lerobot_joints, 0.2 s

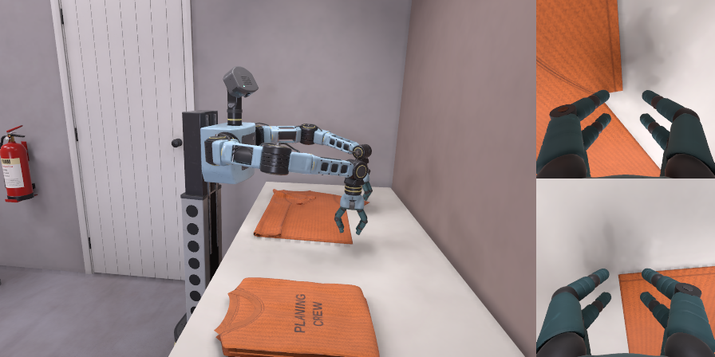R joints 93 33 -102 75 -85 80 41, 563 -185 68, 0 0 -100, -100 0 0, 42, tips 19 -29 131, 19 29 131, -19 29 131, -19 -29 131. L joints 93 30 -106 63 -81 79 3, 594 219 68, 0 0 -100, 88 -47 0, 42, tips 18 29 131, 19 -29 131, -19 -29 131, -19 29 131. Torso joints 648. Base. Camera 552 -1387 544, -24 94 -24, 97 25 1
{"right_j1.pos": 92.6, "right_j2.pos": 32.7, "right_j3.pos": -102.5, "right_j4.pos": 74.5, "right_j5.pos": -85.1, "right_j6.pos": 79.9, "right_j7.pos": 40.9, "right_grip.pos": 37, "right_thumb_x.pos": 18.5, "right_thumb_y.pos": -29.0, "right_thumb_z.pos": 131.3, "right_index_x.pos": 18.6, "right_index_y.pos": 28.8, "right_index_z.pos": 130.9, "right_middle_x.pos": -18.6, "right_middle_y.pos": 28.6, "right_middle_z.pos": 130.9, "right_ring_x.pos": -18.6, "right_ring_y.pos": -28.8, "right_ring_z.pos": 130.9, "left_j1.pos": 93.5, "left_j2.pos": 30.4, "left_j3.pos": -105.6, "left_j4.pos": 63.1, "left_j5.pos": -81.1, "left_j6.pos": 78.9, "left_j7.pos": 3.3, "left_grip.pos": 37, "left_thumb_x.pos": 18.5, "left_thumb_y.pos": 29.0, "left_thumb_z.pos": 131.2, "left_index_x.pos": 18.6, "left_index_y.pos": -28.8, "left_index_z.pos": 130.9, "left_middle_x.pos": -18.6, "left_middle_y.pos": -28.7, "left_middle_z.pos": 130.8, "left_ring_x.pos": -18.6, "left_ring_y.pos": 28.7, "left_ring_z.pos": 131.2, "t1.pos": 647.8, "forward.pos": 0.0, "left.pos": 0.0, "turn_left.pos": 0.0}

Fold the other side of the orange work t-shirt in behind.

{"right_j1.pos": 92.5, "right_j2.pos": 32.6, "right_j3.pos": -102.5, "right_j4.pos": 74.6, "right_j5.pos": -85.1, "right_j6.pos": 79.7, "right_j7.pos": 41.2, "right_grip.pos": 38, "right_thumb_x.pos": 18.5, "right_thumb_y.pos": -29.2, "right_thumb_z.pos": 131.3, "right_index_x.pos": 18.6, "right_index_y.pos": 28.8, "right_index_z.pos": 131.0, "right_middle_x.pos": -18.6, "right_middle_y.pos": 28.9, "right_middle_z.pos": 130.9, "right_ring_x.pos": -18.6, "right_ring_y.pos": -28.4, "right_ring_z.pos": 130.9, "left_j1.pos": 93.3, "left_j2.pos": 30.8, "left_j3.pos": -105.7, "left_j4.pos": 62.9, "left_j5.pos": -81.1, "left_j6.pos": 78.7, "left_j7.pos": 2.7, "left_grip.pos": 38, "left_thumb_x.pos": 18.5, "left_thumb_y.pos": 29.2, "left_thumb_z.pos": 131.2, "left_index_x.pos": 18.6, "left_index_y.pos": -28.5, "left_index_z.pos": 130.9, "left_middle_x.pos": -18.6, "left_middle_y.pos": -28.4, "left_middle_z.pos": 130.8, "left_ring_x.pos": -18.6, "left_ring_y.pos": 28.7, "left_ring_z.pos": 131.2, "t1.pos": 647.8, "forward.pos": -0.1, "left.pos": -0.1, "turn_left.pos": 0.0}
